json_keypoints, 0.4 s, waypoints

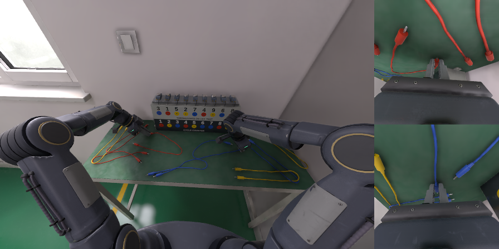R 476 -246 817, 13 -39 -91, 94 33 0, 10. L 554 267 817, 19 -54 -82, 94 35 -1, 10. Base. Camera 57 6 1335, 75 5 -66, 6 -100 0
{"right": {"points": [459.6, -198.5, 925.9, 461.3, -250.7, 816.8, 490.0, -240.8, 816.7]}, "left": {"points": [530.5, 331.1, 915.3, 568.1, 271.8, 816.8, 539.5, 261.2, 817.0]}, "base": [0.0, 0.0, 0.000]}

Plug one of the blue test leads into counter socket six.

{"right": {"points": [452.3, -189.9, 948.0, 458.3, -240.4, 838.9, 477.3, -234.0, 838.8]}, "left": {"points": [528.3, 330.4, 937.8, 558.6, 267.6, 839.6, 539.5, 261.6, 839.6]}, "base": [0.2, -0.3, 0.000]}
